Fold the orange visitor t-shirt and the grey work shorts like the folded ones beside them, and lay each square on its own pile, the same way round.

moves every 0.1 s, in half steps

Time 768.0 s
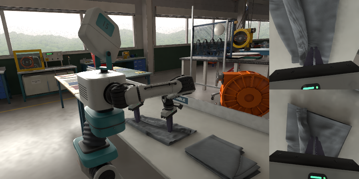C514 R550646522507599507430510430008e553546450 L495646566507599508432511428008e445561619

R500502502 L500502500
R500504502 L500506500
R500506500 L500508502
L500506502
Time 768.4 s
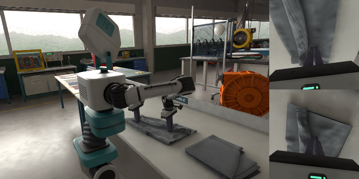C514 R550647522507599507430510430008e553546450 L495647567507599508432511427008e445561619

R500502500 L500506500
R500502500 L502506500
R500504500 L502506500
L500508500
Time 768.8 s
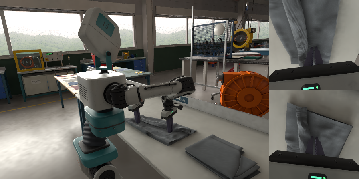C514 R550648522507599508430510430008e553547450 L495648567507599508432511427008e445562618

L500508500
R500502500
R501504502
hold
R500502500
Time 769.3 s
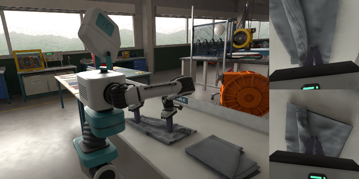C514 R550648522507599507430510430008e553547451 L495648567507599508432511428008e445562618

hold
hold
R503502503500502500508 L503508505500500500508
R507502506500502500520 L506508508500500500520
R510502509 L510506511
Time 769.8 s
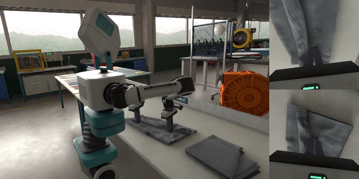C514 R551648523507599508429511430017e553547451 L496648567507599507432510428008e445562618

R512502511500500500534 L511506513500500500534
R510502511 L511506515
R510502509498500500514 L508506510500500502530
R512502511498500501500 L508508510
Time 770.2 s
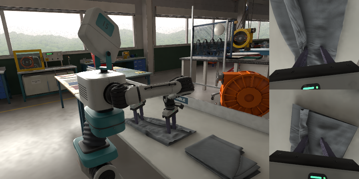C514 R554648525507600507429510430056e552548453 L498648570506600507432509427056e445561619

R510504511498500501514 L507508512498500501515
R512502511500500502500 L511508515498500501500
R512504511500500502515 L509510512500500502514
R513502513500500500500 L513508515
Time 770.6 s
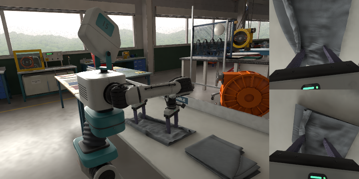C514 R556647528505600506429508430085e552549455 L501648572504600505432506427084e445561619

R512504511498500500514 L509508512500500500514
R514504511 L513508515
R512504511500500502514 L509508512502500500514
R514502511 L511506515
